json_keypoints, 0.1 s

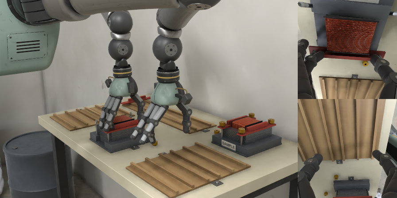R 362 -286 101, 1 1 -100, -100 -1 -1, 97, tips 0 -58 145, 23 103 129, 0 56 147, -23 101 131. L 358 -55 74, 0 -5 -100, 100 2 0, 88, tips 0 54 145, 23 -78 145, 0 -52 147, -23 -86 142. Base. Camera -221 -1081 470, 53 81 -27, 83 -55 -3
{"right": {"points": [360.3, -287.2, 220.5, 420.5, -285.7, 101.4, 303.4, -287.1, 99.7], "thumb": [0.0, -58.4, 145.0], "index": [23.0, 102.6, 129.0], "middle": [0.0, 56.4, 147.0], "ring": [-23.0, 100.8, 130.8]}, "left": {"points": [358.0, -49.5, 194.3, 411.6, -54.3, 74.3, 304.0, -56.3, 74.5], "thumb": [0.0, 53.6, 144.8], "index": [23.0, -78.0, 145.1], "middle": [0.0, -51.7, 146.8], "ring": [-23.0, -85.9, 142.1]}, "base": [0.0, 0.0, 0.000]}

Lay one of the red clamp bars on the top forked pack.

{"right": {"points": [360.3, -287.1, 220.5, 420.9, -285.7, 101.4, 303.0, -287.1, 99.7], "thumb": [0.0, -59.1, 144.9], "index": [23.0, 102.1, 128.6], "middle": [0.0, 56.5, 146.8], "ring": [-23.0, 102.6, 129.1]}, "left": {"points": [357.7, -48.5, 203.5, 413.4, -53.2, 83.8, 302.6, -55.3, 83.5], "thumb": [0.0, 56.6, 144.8], "index": [23.0, -80.0, 144.1], "middle": [0.0, -53.7, 146.8], "ring": [-23.0, -87.5, 141.7]}}
